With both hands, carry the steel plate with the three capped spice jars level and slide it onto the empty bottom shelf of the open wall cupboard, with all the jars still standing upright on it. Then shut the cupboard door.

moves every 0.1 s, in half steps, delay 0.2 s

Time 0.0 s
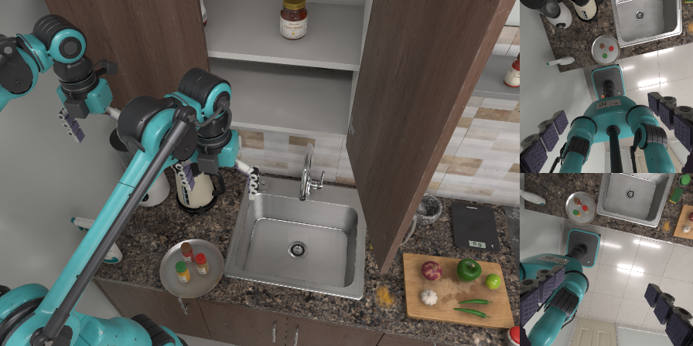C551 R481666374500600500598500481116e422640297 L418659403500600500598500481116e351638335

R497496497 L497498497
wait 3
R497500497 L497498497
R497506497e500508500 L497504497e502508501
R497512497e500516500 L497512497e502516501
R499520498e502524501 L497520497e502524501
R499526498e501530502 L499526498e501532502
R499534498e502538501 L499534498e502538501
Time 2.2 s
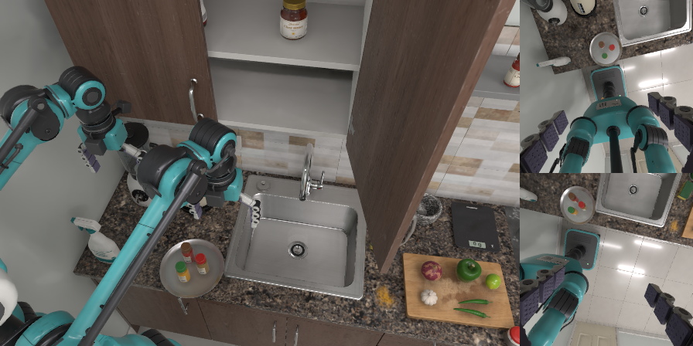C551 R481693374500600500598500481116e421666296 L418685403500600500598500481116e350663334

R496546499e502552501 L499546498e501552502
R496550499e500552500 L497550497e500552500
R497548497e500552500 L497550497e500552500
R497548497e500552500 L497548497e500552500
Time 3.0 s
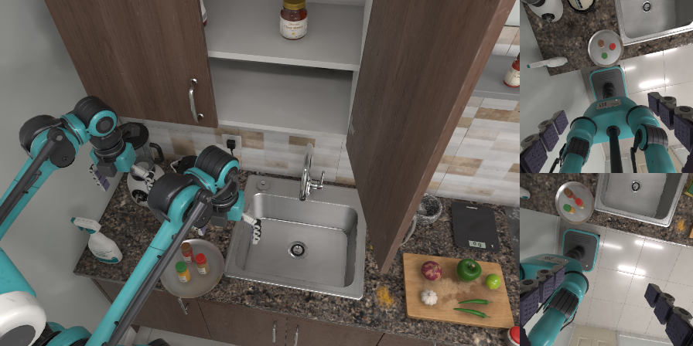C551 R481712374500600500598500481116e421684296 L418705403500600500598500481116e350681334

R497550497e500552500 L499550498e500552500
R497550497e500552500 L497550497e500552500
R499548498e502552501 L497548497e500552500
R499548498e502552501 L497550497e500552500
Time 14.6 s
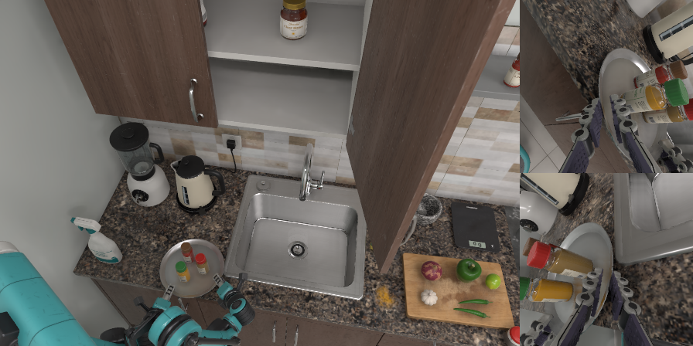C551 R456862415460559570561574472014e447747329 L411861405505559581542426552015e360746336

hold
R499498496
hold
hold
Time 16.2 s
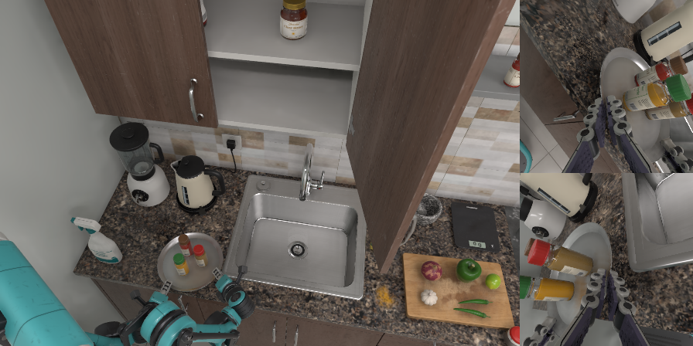C551 R456848416460559570560575471004e446734328 L411848405505560580543427552004e357733335

R499450496e505452505 L498446501e510452503
R499448496e503450503 L498444501e508450502
R499444496e502448501 L496440501e504448501
R497446495e503448505 L496442499e508448502
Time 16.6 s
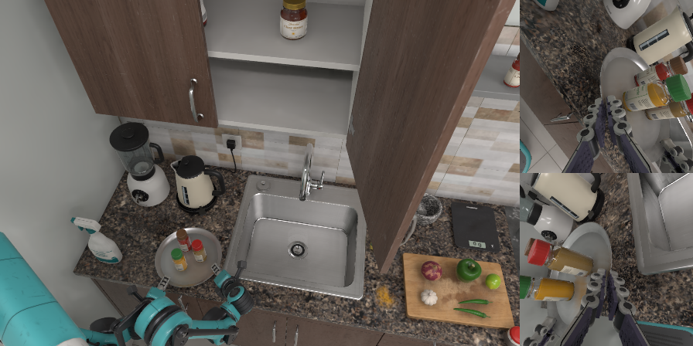C551 R456839416460559570559575471004e445725327 L411839405505560580543427552004e357724335

R497444495e503448503 L496440501e506448502
R499446498e503450505 L498442501e508450502
R499448498e503450503 L498442501e506450502
R499446496e503450503 L496442499e506450502
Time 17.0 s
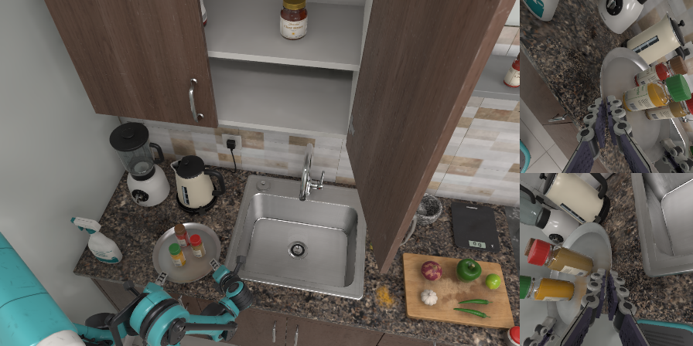C551 R456829416460559570560575471004e445716327 L411830404505560580543426552004e357715335

R499446496e503450503 L496442499e506450502
R499446496e501450502 L496442499e506450502
R499448496e505450505 L496444501e510450503
R499446496e503450503 L496442501e508448502
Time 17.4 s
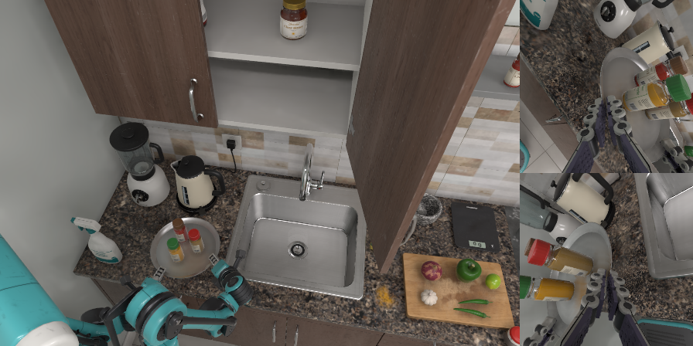C551 R456820416460559570560575471004e445707327 L411821405505560580543427552004e356706335

R499448496e505450505 L498442501e510450503
R499444496e502450501 L496440499e504450501
R497448495e503450503 L496444499e506450502
R497446495e503448505 L496442499e510448503
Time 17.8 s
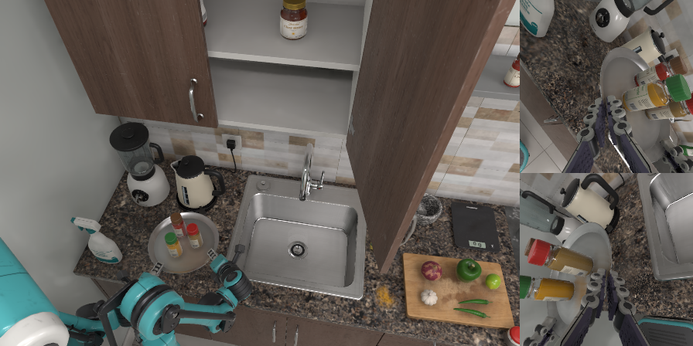C551 R456812416460559570559575471004e445698327 L411812405505560580543427552004e357697335

R499444496e503448503 L496440501e506448502
R499446498e503450503 L498442501e508450502
R499448496e503452505 L496444501e508452502
R497448495e503452503 L496444499e506452502
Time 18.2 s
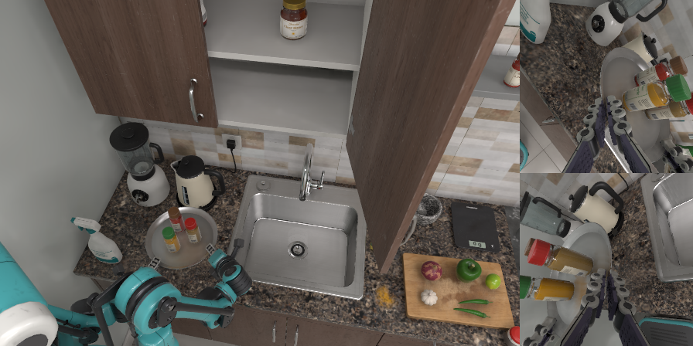C551 R456803416460559570560575471004e445689327 L411803405505560580543427552004e357688335

R499446496e501450502 L496442499e506450502
R499446496e503448503 L498442499e506448502
R499444496e505448505 L496440501e508448502
R499446496e503450503 L496442501e508450502
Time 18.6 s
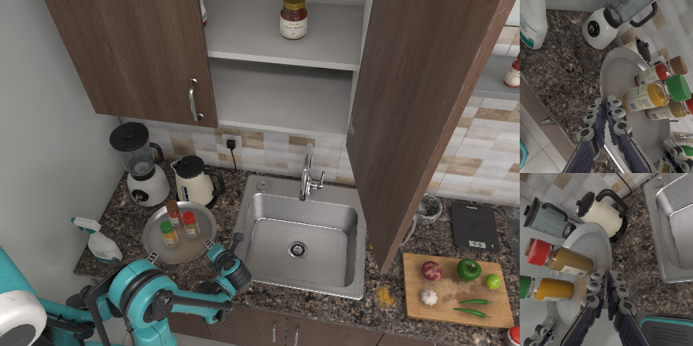C551 R456794416460559570560575471004e445680327 L411794405505560580543427552004e356679335

R497448495e505452505 L496444501e508452502
R497454495e509454511 L496450499e519454507
R499462496e519456522 L496458499e534456512
R499472496e515468519 L498468499e530466511
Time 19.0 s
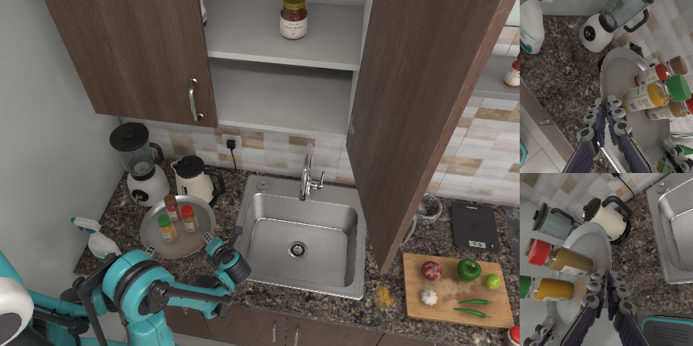C551 R456785416460559570559575471004e445671327 L411785405505560580543427552004e356670335

R501482496e509482511 L498478501e519480507
hold
R497494495
hold
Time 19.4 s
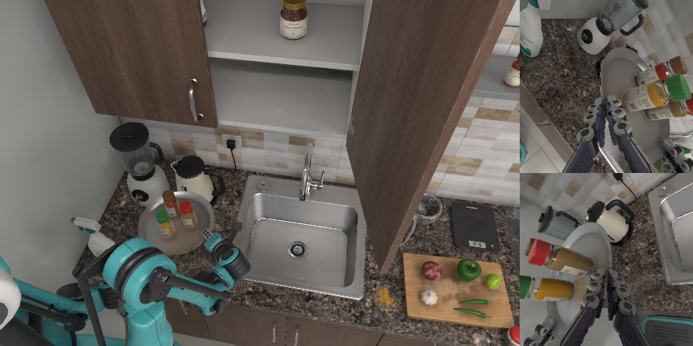C551 R456780416460559570559575471004e447665330 L411780405505560580543427552004e361664336

hold
hold
hold
R506484493503500497500 L504480499502498499500
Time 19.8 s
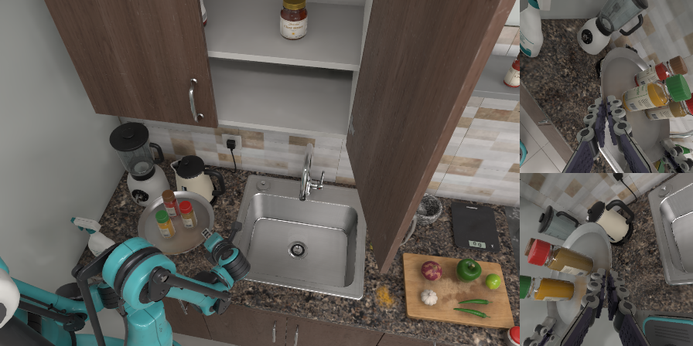C551 R456780416460559570559575471004e447665329 L411780405505560580543427552004e360664336

R515470490 L513466498
R529450485503502497500 L526446497502502499500
R540434482503504497500 L536430498503504497500
R554416480505508497500 L548414499503506497500
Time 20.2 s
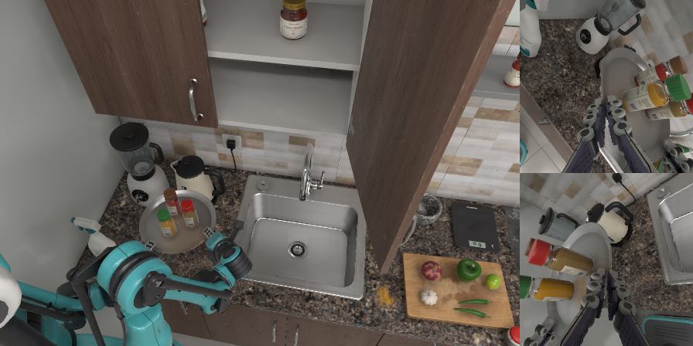C551 R458777415460560570559575470004e445664327 L413777405506560580544427552004e357663335

R562404478505508497500 L556402499505508497500
R567398477505510495500 L563394499505508497500
R568396480505510497500 L566392500505508497500
R570396480505510497500 L566390502505510497500
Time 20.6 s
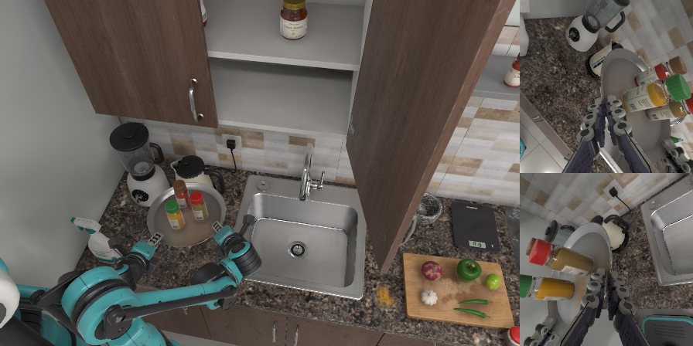C551 R467763413464560571558575467004e435663314 L422764404509560579547427550004e343663330

R569394482505510497500 L567390505503510497500
R571394483505510495500 L567386505504510495500
R571394485505510495500 L567386505504510495500
R570396487505510495500 L569388507505512495500
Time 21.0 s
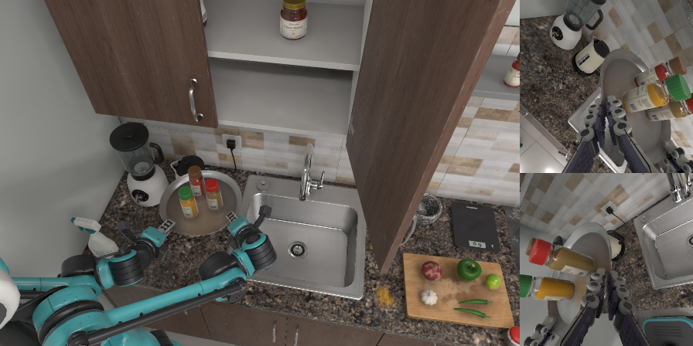C551 R480746410469560574555575463004e424664306 L434746405514560579550427547004e335664328

R572396489507512496500 L570390512505512495500
R573398494507512496500 L572390516505512495500
R573400500507512496500 L573392523505512495500
R573404506505512495500 L575396530505512495500
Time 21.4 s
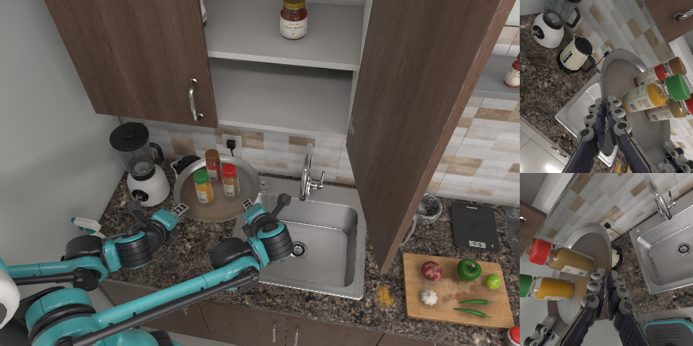C551 R493728408474559577552575460004e421665306 L447728406520559578553427542004e335664328

R575408515505512495500 L574402538505514495500
R576416526505512495500 L577412549505514495500
R575428536506512493500 L577424559504512495500
R573446552506512493500 L575440573504512495500
